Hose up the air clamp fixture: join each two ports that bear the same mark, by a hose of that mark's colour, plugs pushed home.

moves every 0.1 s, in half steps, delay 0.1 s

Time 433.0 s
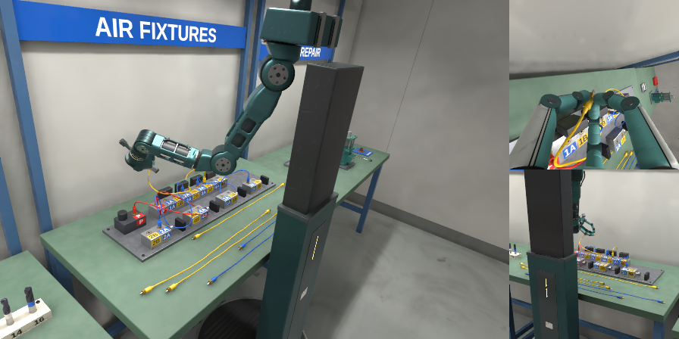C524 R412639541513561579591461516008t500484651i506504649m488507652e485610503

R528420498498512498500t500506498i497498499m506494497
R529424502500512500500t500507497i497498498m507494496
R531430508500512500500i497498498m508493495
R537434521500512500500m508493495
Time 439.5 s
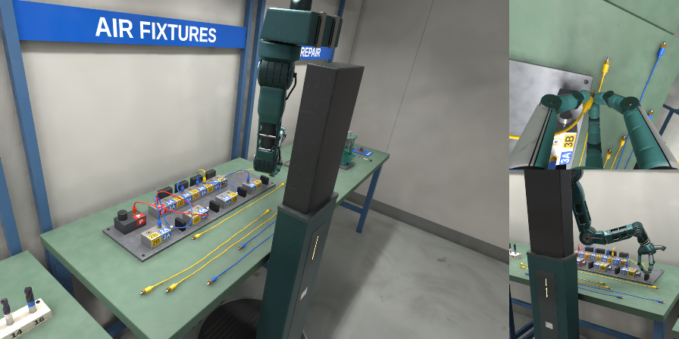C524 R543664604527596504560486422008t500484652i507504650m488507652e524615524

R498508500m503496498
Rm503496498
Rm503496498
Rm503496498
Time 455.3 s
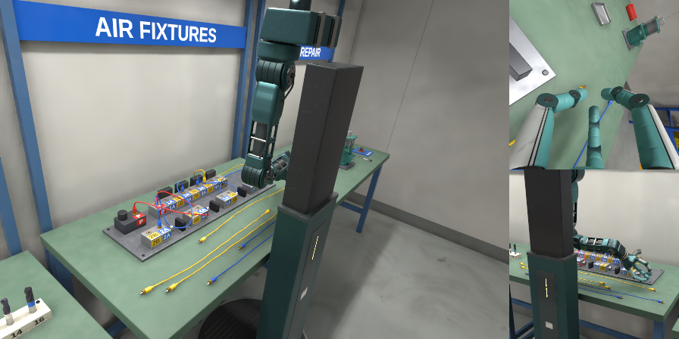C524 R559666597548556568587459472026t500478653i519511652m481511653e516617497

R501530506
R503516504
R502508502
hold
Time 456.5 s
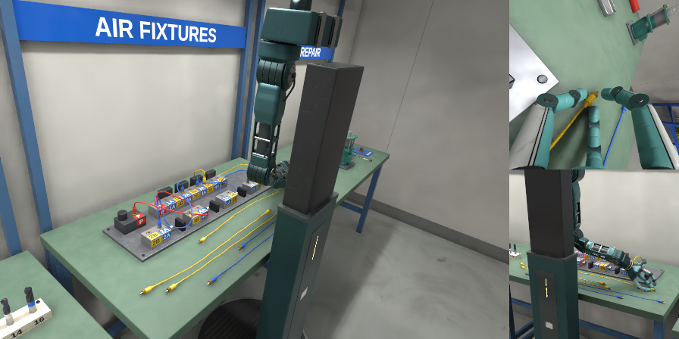C524 R563678604551556566586459469026t500479653i519511652m482511653e520617504

R500506500t500505500i496498500m505497500
R500506498t500505500
R498506498t500505500i496498500m504498500
Ri496498500
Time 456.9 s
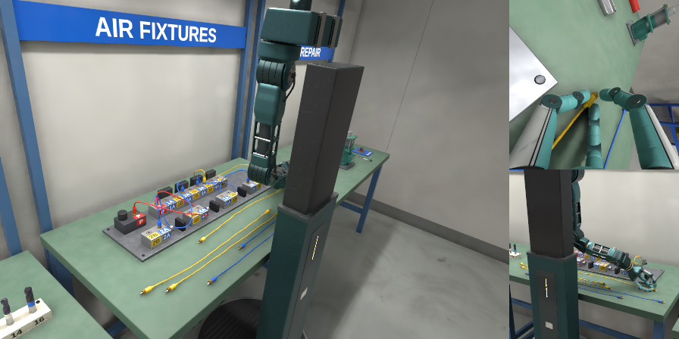C524 R563679604550556566586459469016t500484652i516509652m486508653e521617505

R498504498t500501499i498499498m503498498
R500504498498500500500t500504497i494497497m507496496
Rt500507496i491495495m511494494
hold
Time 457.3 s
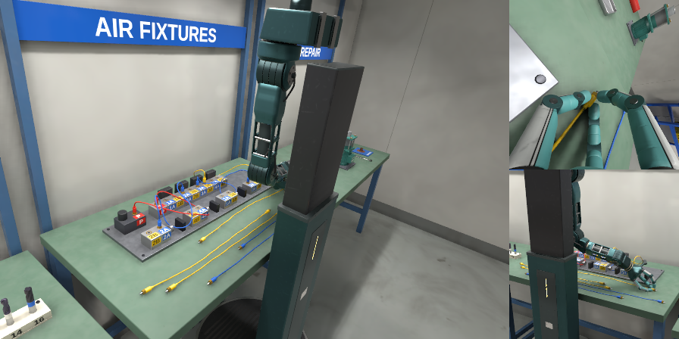C524 R563679604551556566586459469011t500486652i511507650m488507652e520617505

R498500498t500507497
R498496498t500507497
R498484500t500506498i501500501m508495496
R500470500t500503499i504503502m505497498
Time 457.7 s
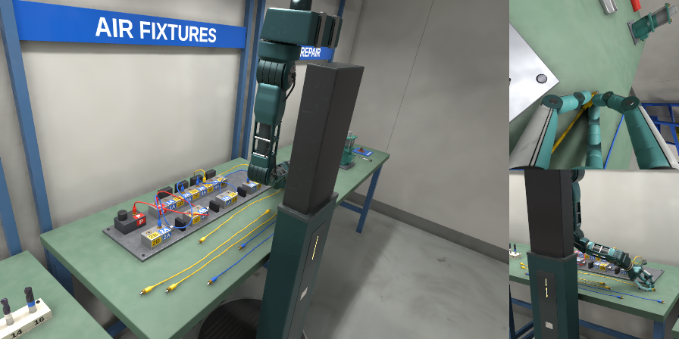C524 R563678604550556565586459469005t500486652i505503647m488507652e520617505

R500464500i506503503m504498499
R502464500m504498498
R502470500
R500480500
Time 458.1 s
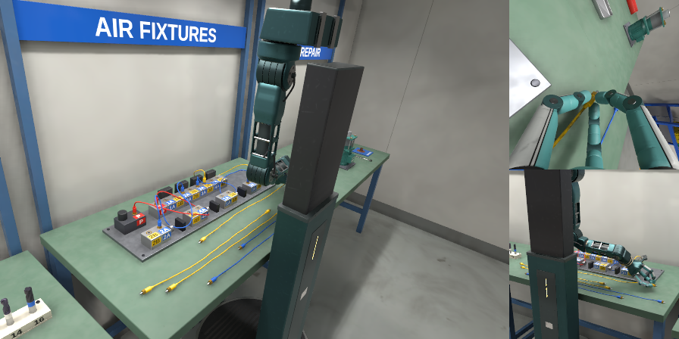C524 R563671604550556566586459469010t500486652i510506650m488507653e520617503

R500490500
hold
hold
hold
R507478505501504504500
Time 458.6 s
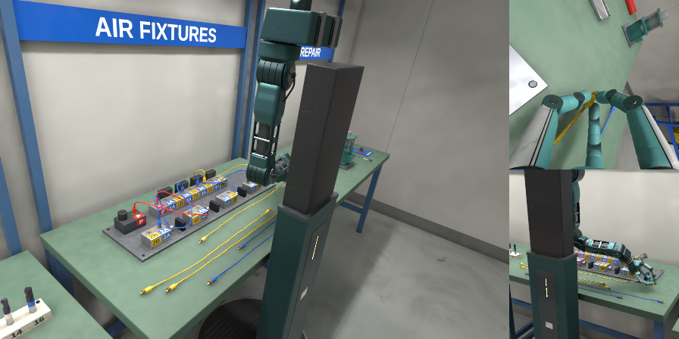C524 R563669604550556566586459469011t500486652i510506650m488507652e519617503

R514454512499506508500
R528426522496512515500
R534412525493520523500
R522410525489532532500i499500499m505497497
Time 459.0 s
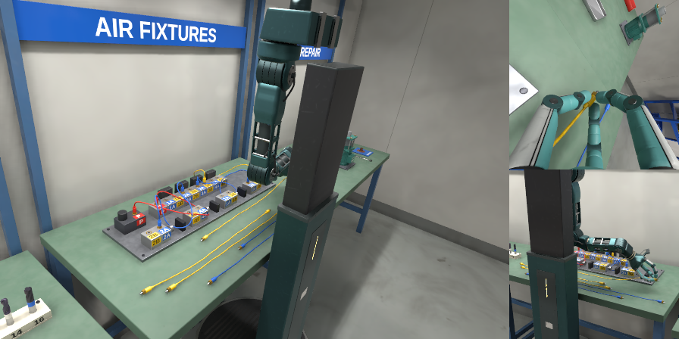C524 R566661606550560563587464466011t500486652i510506650m488507652e521617506

R499420522481542539500m504497498
R470440515476548542500
R446466506472552543500i500500501
R424502495472552541500
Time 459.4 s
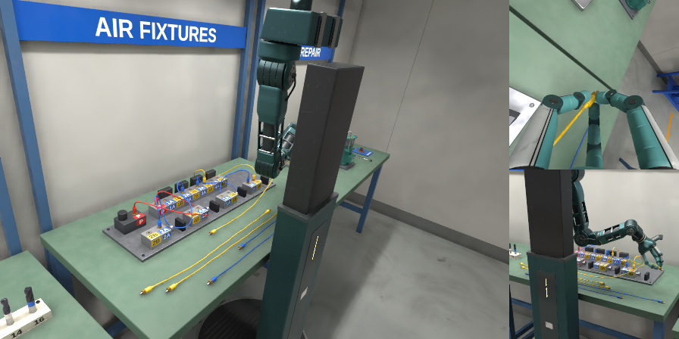C524 R566645610546579541582480446010t500486652i510506650m488507652e527616520

R411534489471550539500t500504498i499500500m506497497
R415560484478538530500t500503498i500500499m505497497
R429572482485524520500t500504498i499499499m506496497
R453574485492512513500t500503499i501500500m505497498
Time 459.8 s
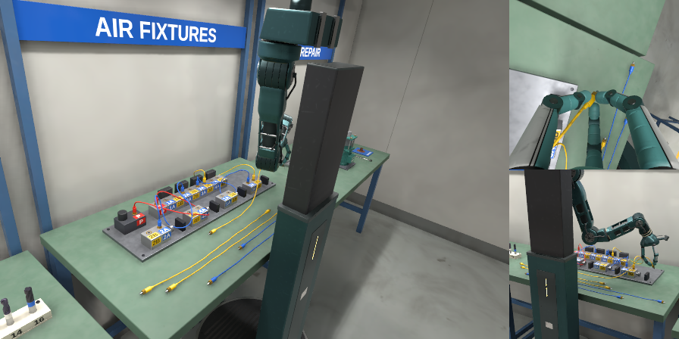C524 R549650607533594510564486424010t500486652i509505650m488507652e526614527

R476566491m504498498
R489550496500502502500m504497498
R494534499
R496518499
